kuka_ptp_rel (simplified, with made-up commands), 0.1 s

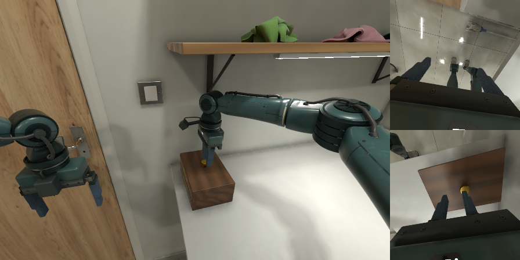R joints 99 29 -102 70 101 -84 -51, 572 -178 146, 1 3 -100, 100 2 1, 34. L joints 122 40 -125 103 -68 74 -128, 457 202 161, -1 0 -100, 0 -100 0, 110. Torso joints 403. Base. Camera 118 -22 510, 86 -21 -46, -24 -97 0

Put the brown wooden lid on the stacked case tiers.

R: PTP_REL {A1 1.33, A2 2.86, A3 -0.71, A4 7.11, A5 -0.45, A6 0.65, A7 4.08}
